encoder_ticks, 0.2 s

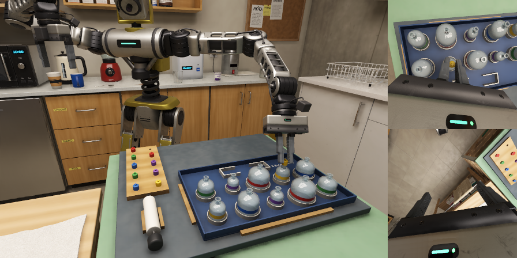R joints 112 31 -89 103 -68 97 -106, 393 -90 1130, 0 0 -100, 0 100 0, 110. L joints 69 96 -95 77 -77 36 -9, 380 663 900, 49 14 -86, 27 -96 0, 14. Torso joints 439. Base. Camera 956 593 1207, -87 -30 -38, -33 94 0
3326,2400,1032,3221,1270,3156,839,110,2837,3139,970,2918,1174,2456,1949,14,439,0,0,2048

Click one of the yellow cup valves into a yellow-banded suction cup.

3327,2400,1032,3221,1269,3155,839,110,2835,3138,969,2918,1175,2453,1949,0,439,0,0,2048
